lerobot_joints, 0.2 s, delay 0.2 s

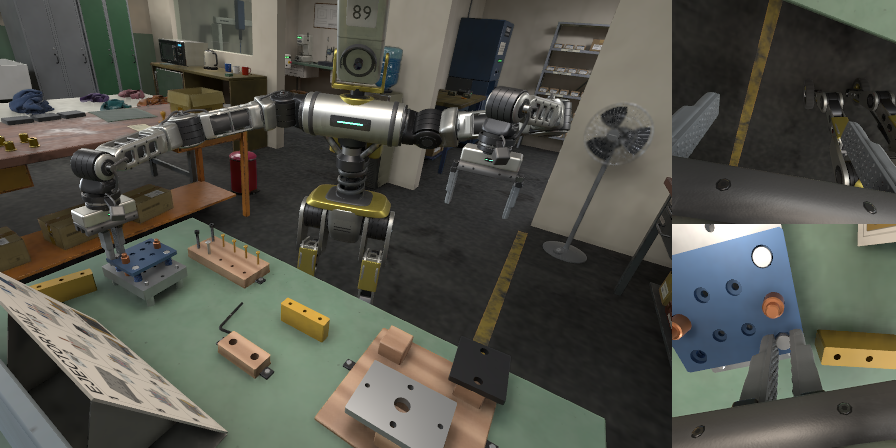R joints 76 46 -73 48 -102 88 -73, 556 -437 106, 1 0 -100, 96 -28 1, 12. L joints 142 71 -125 112 110 -98 22, 365 340 292, 0 0 -100, -26 -97 0, 110. Torso joints 469. Base. Camera 1112 176 590, -87 -16 -47, -23 97 9
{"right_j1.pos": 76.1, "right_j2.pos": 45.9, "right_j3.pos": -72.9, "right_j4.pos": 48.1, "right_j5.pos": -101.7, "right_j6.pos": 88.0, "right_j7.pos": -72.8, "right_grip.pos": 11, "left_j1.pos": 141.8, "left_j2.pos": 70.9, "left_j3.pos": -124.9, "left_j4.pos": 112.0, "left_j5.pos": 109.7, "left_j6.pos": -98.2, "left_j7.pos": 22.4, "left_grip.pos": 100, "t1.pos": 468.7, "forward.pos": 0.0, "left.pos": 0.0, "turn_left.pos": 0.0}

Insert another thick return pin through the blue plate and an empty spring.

{"right_j1.pos": 75.9, "right_j2.pos": 45.9, "right_j3.pos": -72.9, "right_j4.pos": 48.0, "right_j5.pos": -101.7, "right_j6.pos": 87.9, "right_j7.pos": -72.3, "right_grip.pos": 20, "left_j1.pos": 141.8, "left_j2.pos": 70.9, "left_j3.pos": -124.9, "left_j4.pos": 112.0, "left_j5.pos": 109.7, "left_j6.pos": -98.2, "left_j7.pos": 22.4, "left_grip.pos": 100, "t1.pos": 468.7, "forward.pos": 0.0, "left.pos": 0.0, "turn_left.pos": 0.0}
